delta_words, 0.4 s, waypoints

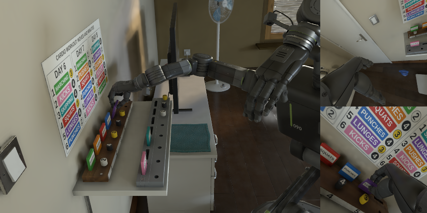R -229 560 1118, -45 89 13, -89 -45 2, 4, tips 15 35 124, 23 54 125, 5 53 125, -10 43 56, -22 42 51. L 224 322 596, 0 100 0, 85 0 52, 96, tips 15 12 123, 21 -106 124, 4 -106 125, -13 -107 122, -28 -104 102. Base. Camera 1501, -3 46 89, 100 7 0

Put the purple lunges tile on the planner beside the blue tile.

R left 11 down 6 away 3 tipnear 3 ccw 1 tipright 9 close 4t501521492i498490496m500491496r500500500l501499501 L right 0 tipaway 0 B500500500
